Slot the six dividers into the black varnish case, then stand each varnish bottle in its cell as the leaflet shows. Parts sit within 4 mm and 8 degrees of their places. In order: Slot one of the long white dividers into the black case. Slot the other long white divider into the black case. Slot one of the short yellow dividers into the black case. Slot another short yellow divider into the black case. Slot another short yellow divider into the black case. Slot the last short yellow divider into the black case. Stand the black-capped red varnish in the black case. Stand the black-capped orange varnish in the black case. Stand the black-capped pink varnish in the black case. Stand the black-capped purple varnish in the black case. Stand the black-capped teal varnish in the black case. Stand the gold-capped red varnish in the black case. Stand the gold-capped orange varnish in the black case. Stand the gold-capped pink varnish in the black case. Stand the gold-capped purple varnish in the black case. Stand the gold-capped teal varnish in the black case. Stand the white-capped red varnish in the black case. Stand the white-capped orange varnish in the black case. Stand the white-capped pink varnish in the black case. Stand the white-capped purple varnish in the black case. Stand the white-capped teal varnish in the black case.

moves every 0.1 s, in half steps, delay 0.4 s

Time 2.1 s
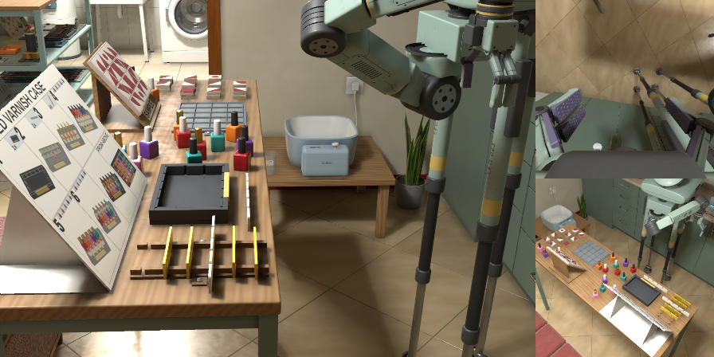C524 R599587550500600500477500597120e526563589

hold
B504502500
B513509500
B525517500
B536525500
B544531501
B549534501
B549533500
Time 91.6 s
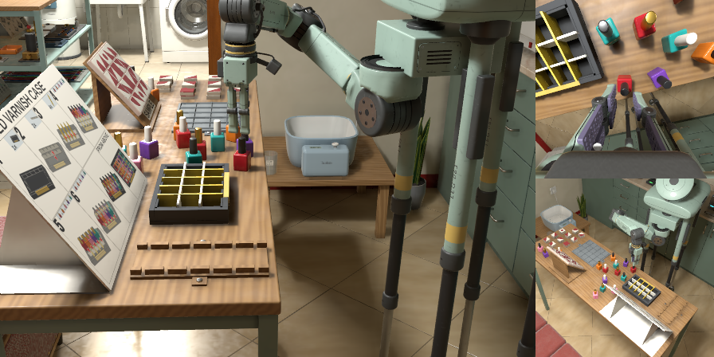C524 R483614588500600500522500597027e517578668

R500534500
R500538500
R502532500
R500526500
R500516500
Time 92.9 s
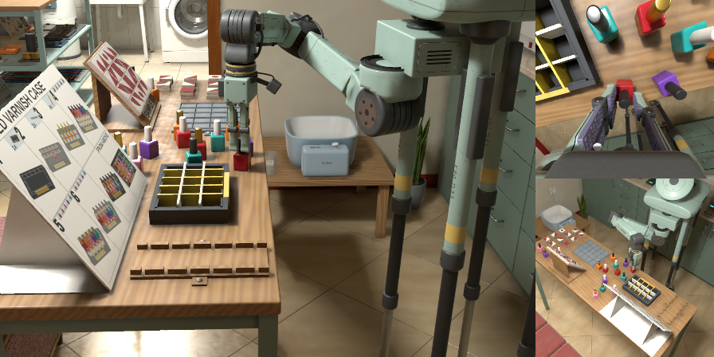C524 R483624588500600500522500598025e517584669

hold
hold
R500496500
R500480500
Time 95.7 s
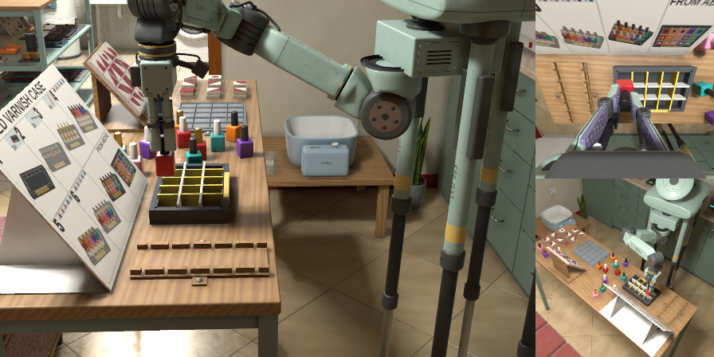C524 R451601527500600500495500600015e483567607

R500516500
R500534500
R500550500e495514512
R500554500
R500544500
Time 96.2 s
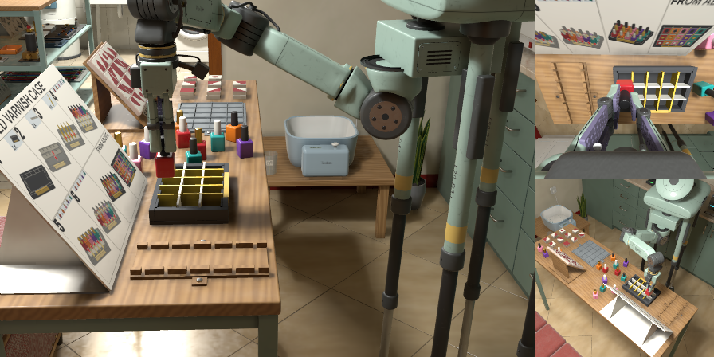C524 R451602527500600500495500600015e483567607

R500532502
R502530502
R502530502
R500530500
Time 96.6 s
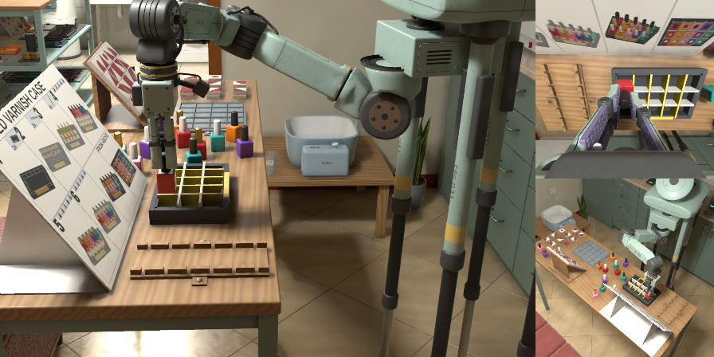C524 R451611527500600500495500600015e482570609

R500526500
R500516500
hold
hold
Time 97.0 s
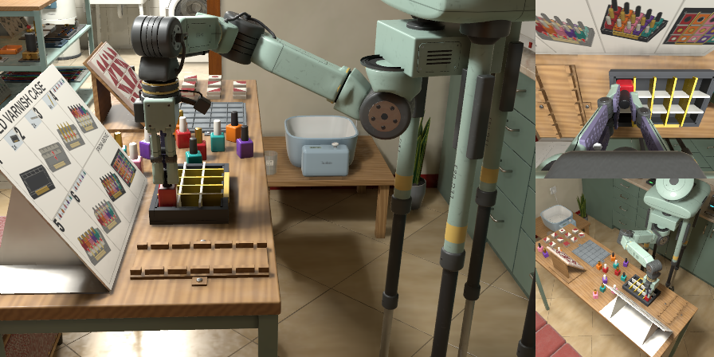C524 R451618527500600500495500600015e481574611

R500502500500500500512
hold
hold
hold
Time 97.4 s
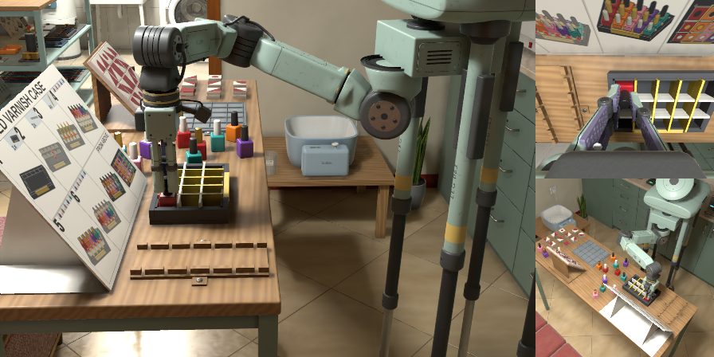C524 R451621527500600500495500600015e480575611

hold
hold
R500490500
R500472500
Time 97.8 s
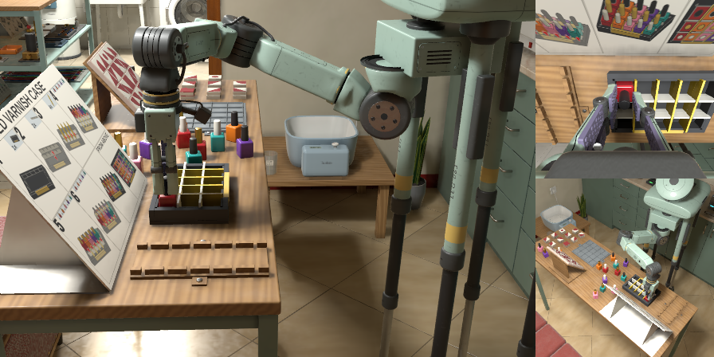C524 R451622527500600500495500600027e480575611

R500454502
R500444508
R506454528500504500500
R513474555500510500500
R519492581500516500500
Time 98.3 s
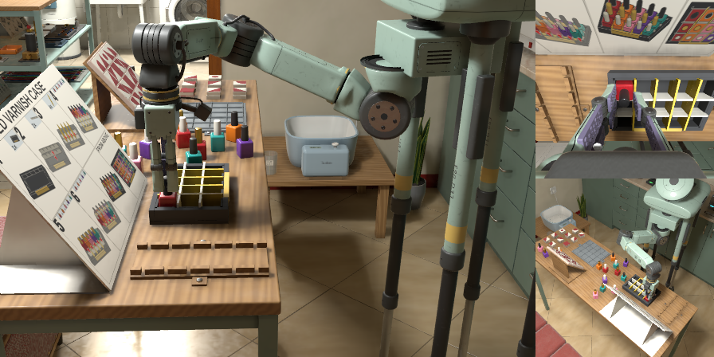C524 R451619527500600500495500600027e481574611

R522498597502518500500
R524500605502520498500
R527500607500520498500
R525502607500520498500e554500593
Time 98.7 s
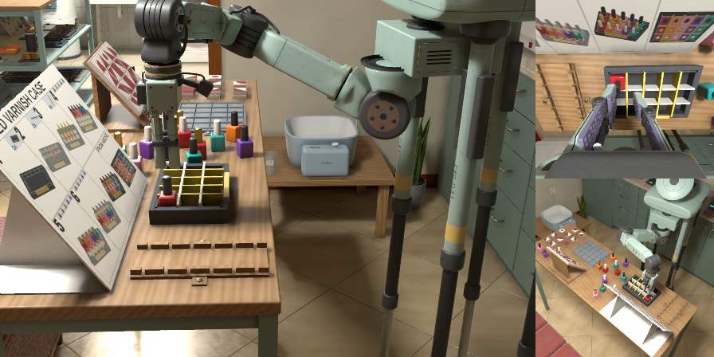C524 R453610533500600499498501600027e483570616

R527502609502520498500
R527500609502520498500
R525500607500518498500
R524502605500518498500
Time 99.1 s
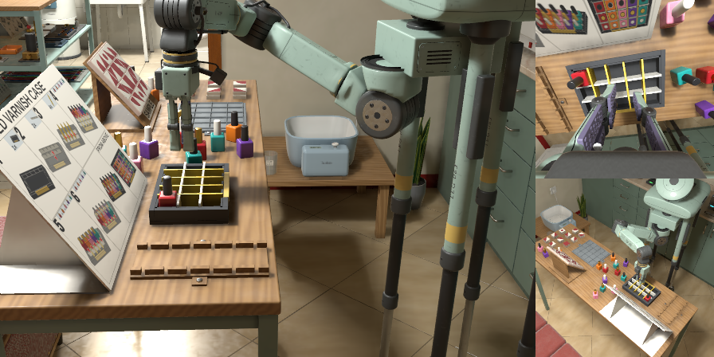C524 R458610554499600499512501599027e491570636

R525502609502520500500
R524500605502520500500
R525500607502520498500e578514557
R527502609500520498500e583518555
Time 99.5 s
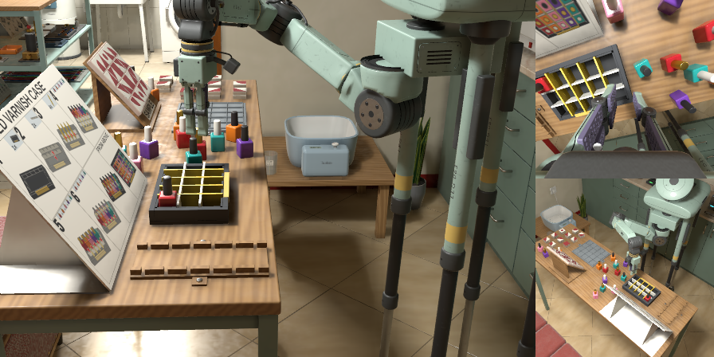C524 R463610577500600499526501597027e505571654

R527502607500520498500e587512547
R525502607502520500500e598492536
R524500605502520500500e598488528
R524500593502516498500
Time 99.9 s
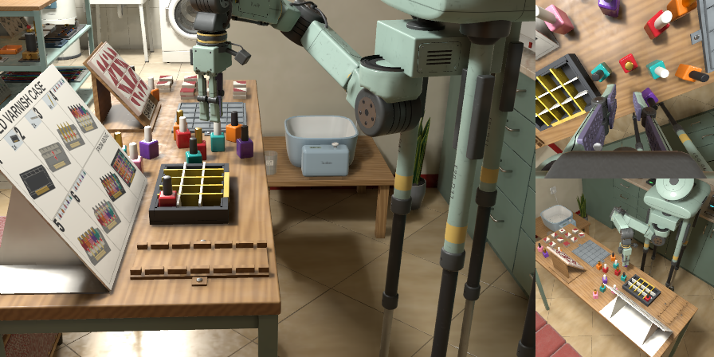C524 R468610599499600500540501592027e521575669

R519500577502514498500
R511506553502510500500
R506516528
R503520510
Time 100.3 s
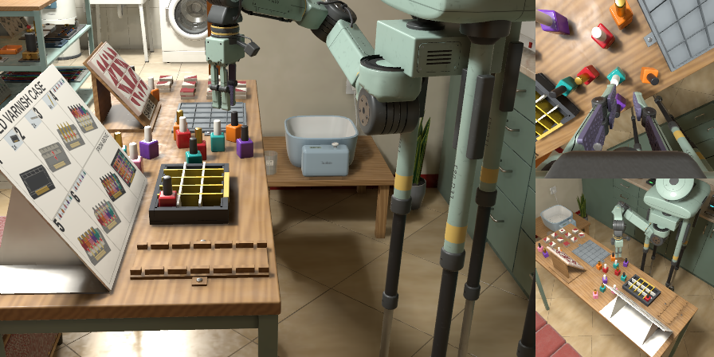C524 R474610622499600499553501585027e541576677

R500516502
hold
R500502500
hold
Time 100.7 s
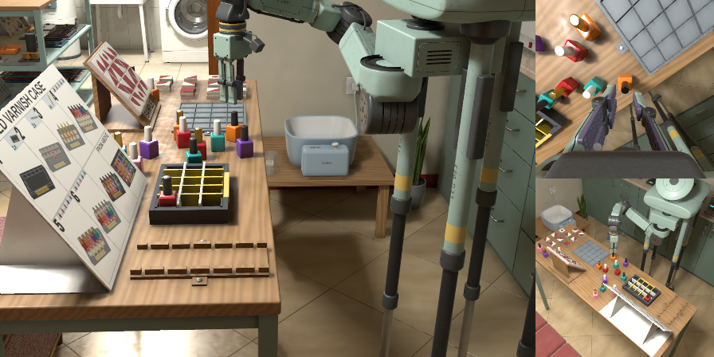C524 R477612634500600500559500581027e549579680

hold
R500512498e506494500
R500524496e512490499
R500534496e516486497
R500536498e512496499
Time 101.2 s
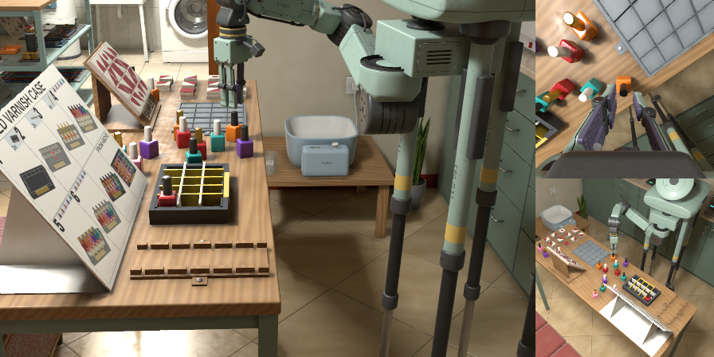C524 R477614634500600500559500581027e549580681

R500532500e508506504
R500524500498500500500e504512506
R500516500
hold
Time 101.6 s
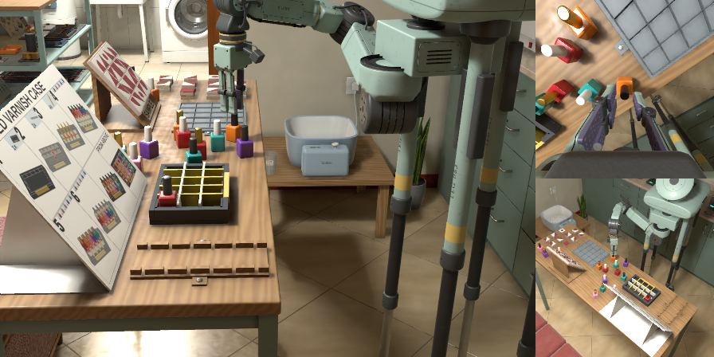C524 R477618634500600500559500581027e551578680

R500502500
R500500500500500500480
hold
hold
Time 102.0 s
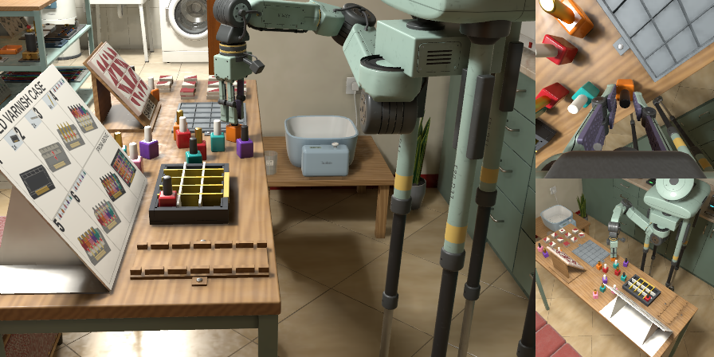C524 R477624634500600500559500581027e552580681

hold
hold
hold
hold
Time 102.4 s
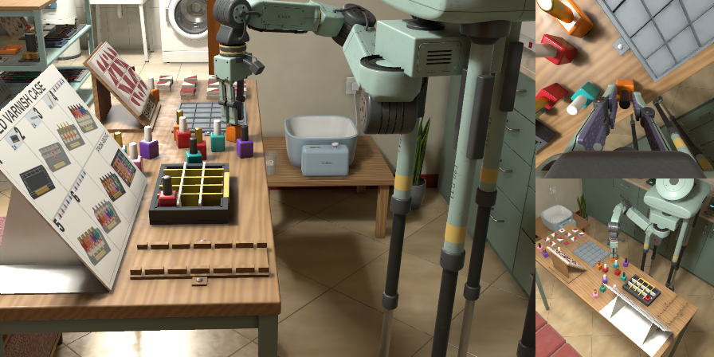C524 R477624634500600500559500581021e552580681

hold
R500496500
R500480500
R500460500
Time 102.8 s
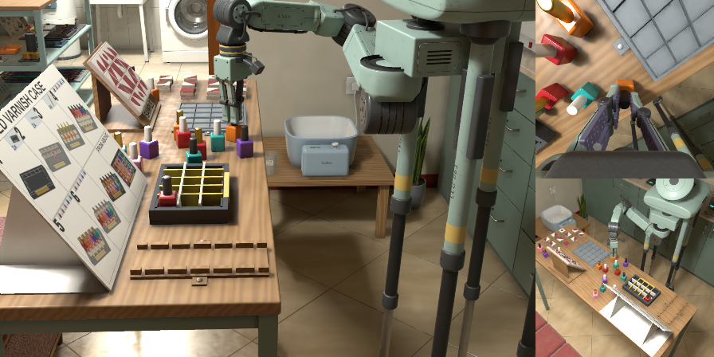C524 R477624634500600500559500581015e552580681

R500434498
R497414488500496500500
R490418465500492500500
R482430441502488500500e437478478
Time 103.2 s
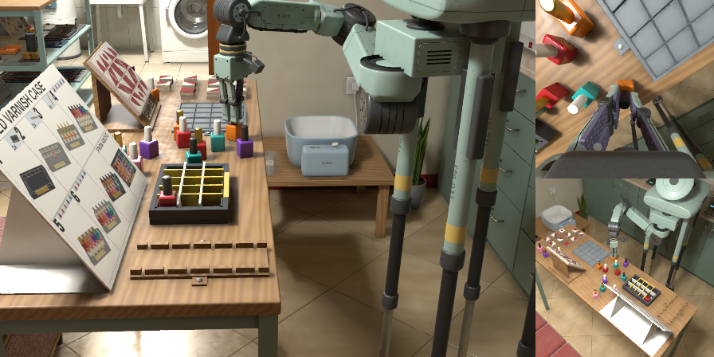C524 R477623634500600500559500581015e552579681

R477458417502484500500e418488475
R472482402500480500500e408496472
R471494394500478500500e410492463
R471496392498478500500e415486455
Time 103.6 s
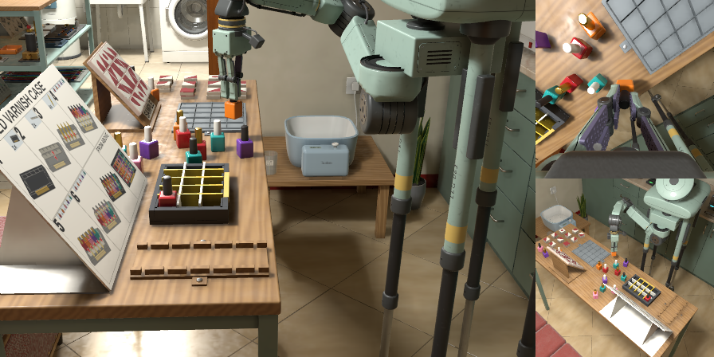C524 R476607630500600499557501582015e549572677

R471494394498480500500e419486449
R469494392498480500500e412494443
R470496396500478500500
R471496394500478502500
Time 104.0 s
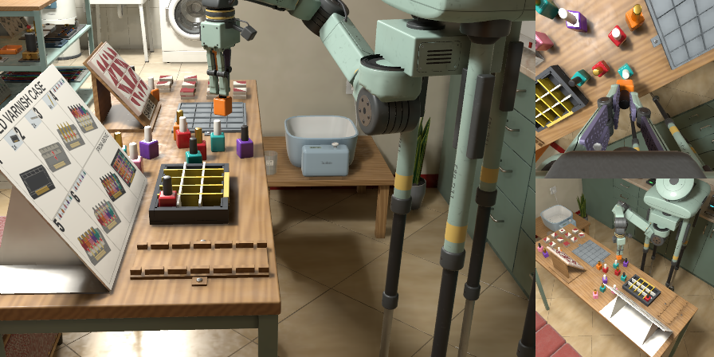C524 R471601611500600501545499589015e530570671

R471496394498480502500
R472496396498480502500
R469496392498478500500
R471496394498478502500
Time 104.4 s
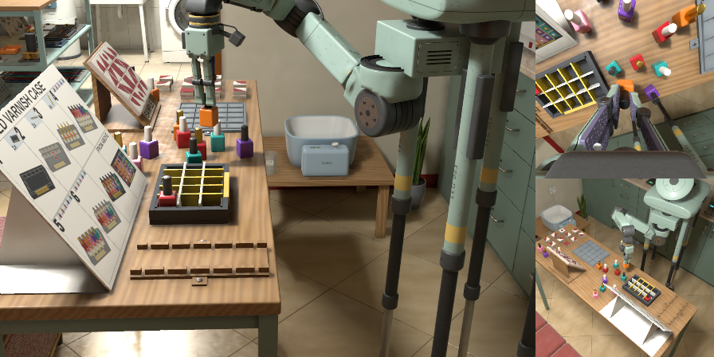C524 R464600588501600500530499595015e512567658

R471496394498478502500
R472496396500478502500
R474496407500482502500e467494414
R477498425498486502500e478496429
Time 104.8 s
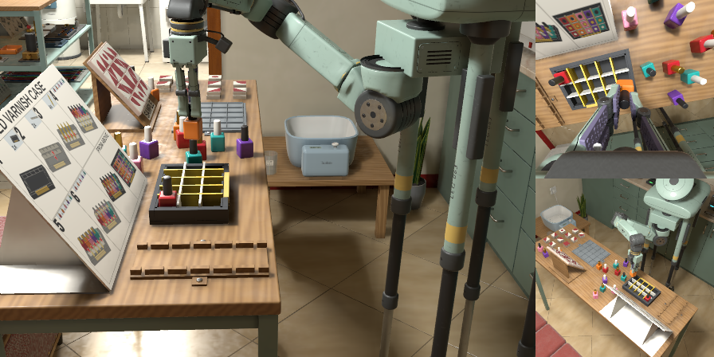C524 R458599565501600500515500599015e498565641

R485508451498490500500e485502457
R490518475498494500500e489508481
R496520492
R500514500
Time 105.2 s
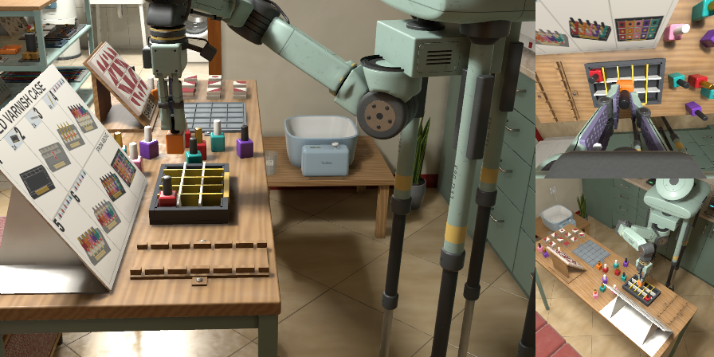C524 R453598544501600501500499600015e488564622

R500508502
R500504500
hold
hold
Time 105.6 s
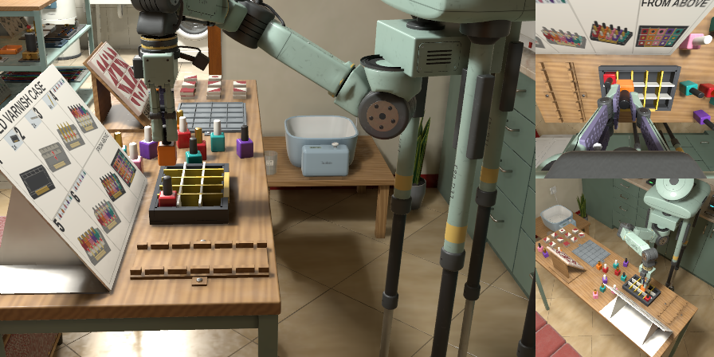C524 R451600537500600500495500600015e486565616

hold
R500516500
R500534500502502500500
R498548500
